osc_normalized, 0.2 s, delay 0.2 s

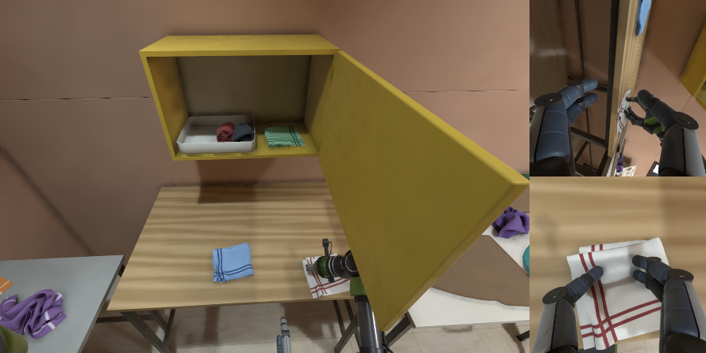R 582 -141 801, 53 -1 -85, 19 -97 12, 40, tips 0 -29 145, 12 28 147, -12 28 147. L 352 -14 801, 94 16 -31, 30 6 95, 56, tips 0 37 146, 12 -36 147, -12 -36 147. Base. Head 7 39. Camera 116 10 1576, 77 10 -63, 13 -99 0

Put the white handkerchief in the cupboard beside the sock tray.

[-0.025, 0.093, 0.006, 0.000, 0.027, -0.009, 0.30, 0.000, 0.000, 0.000, 0.000, 0.000, 0.000, 0.000, 0.000, 0.000, 0.000, 0.000, 0.000, 0.000, 0.000, 0.000, 0.11, 0.000, 0.000, 0.000, 0.000, 0.000, 0.000, 0.000, 0.000, 0.000, 0.000, 0.000, 0.000, 0.000, 0.000]
